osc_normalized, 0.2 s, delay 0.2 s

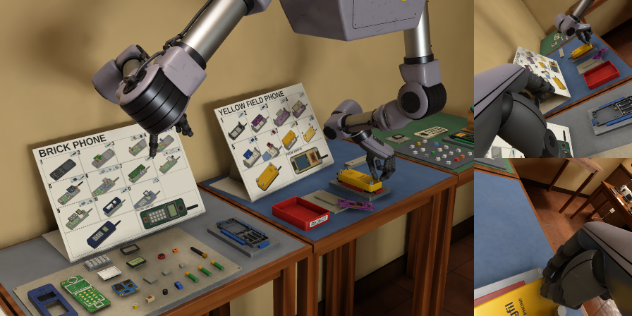R 185 -371 57, 0 0 -100, -78 -63 0, 6, tips 15 35 125, 21 57 127, 5 55 125, -11 40 64, -27 38 58. L 320 281 293, 0 -17 -98, -18 97 -17, 96, tips 15 12 123, 26 -105 124, 5 -106 125, -16 -106 122, -40 -102 103. Base. Camera -834 987 767, 73 -58 -36, -63 -78 -3

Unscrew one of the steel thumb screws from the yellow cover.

[0.000, 0.000, 0.000, -0.010, 0.000, 0.667, 1.00, 0.000, 0.013, -0.006, 0.000, -0.007, 0.001, 0.000, -0.007, -0.003, 0.000, 0.000, -0.010, 0.000, 0.000, 0.000, 0.000, 0.000, 0.000, 0.000, 0.000, 0.000, -1.00, 0.000, 0.000, 0.000, 0.000, 0.000, 0.000, 0.000, 0.000, 0.000, 0.000, 0.000, 0.000, 0.000, 0.000, 0.000, 0.000, 0.000, 0.000]
